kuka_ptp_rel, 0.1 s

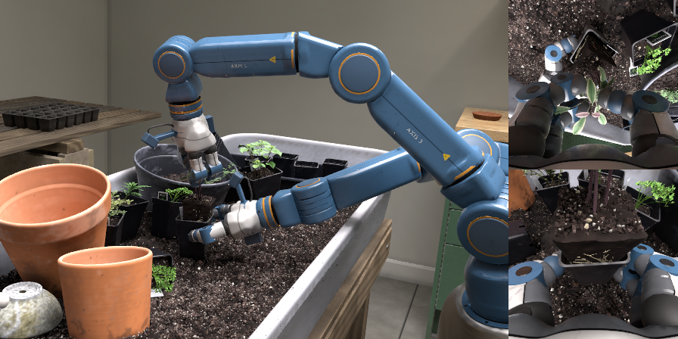R joints -58 92 30 44 59 -29 2, 356 572 55, 54 75 -38, 80 -59 -4, 50, tips 0 -37 115, 15 36 117, -15 36 117. L joints 34 28 -29 54 15 92 130, 360 591 166, 10 -24 -96, 99 15 7, 9, tips 0 16 107, 17 -16 110, -15 -15 109. Torso joints 22. Camera -673 929 455, 89 -39 -25, -39 -92 6

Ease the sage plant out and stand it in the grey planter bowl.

R: GRIP(35.7)
L: PTP_REL {A1 -0.57, A2 -0.22, A3 -0.26, A4 -0.28, A5 -0.44, A6 0.25, A7 0.92}
L: GRIP(0.0)
